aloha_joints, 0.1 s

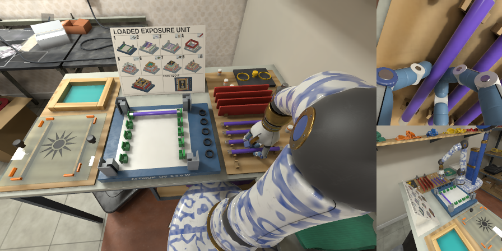R joints 36 -5 6 136 1 50 -31, 296 -134 27, -1 2 -100, 100 0 -1, 9, tips 0 -18 146, 6 7 142, -7 7 142. Torso joints 365. Base. Head -5 53. Camera 14 145 581, 60 -5 -80, -9 -100 0
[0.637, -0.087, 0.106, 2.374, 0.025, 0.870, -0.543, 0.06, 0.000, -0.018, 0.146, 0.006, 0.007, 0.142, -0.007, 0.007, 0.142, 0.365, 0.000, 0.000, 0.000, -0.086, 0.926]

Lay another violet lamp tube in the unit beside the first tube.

[0.637, -0.087, 0.106, 2.375, 0.026, 0.869, -0.543, 0.17, 0.000, 0.014, 0.124, -0.021, -0.012, 0.116, 0.019, -0.011, 0.116, 0.365, 0.000, 0.000, 0.000, -0.088, 0.926]
